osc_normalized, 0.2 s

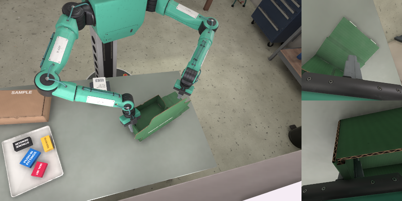R 668 -201 23, 42 2 -91, -6 100 0, 9. L 642 150 91, 5 0 -100, 85 53 4, 0. Base. Camera 976 -491 1058, -35 40 -85, 54 82 17

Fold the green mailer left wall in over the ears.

[0.000, 0.000, 0.000, 0.000, 0.000, 0.000, 0.88, 0.000, 0.085, -0.014, 0.030, -0.016, 0.212, 0.98, 0.000, 0.000, 0.000]
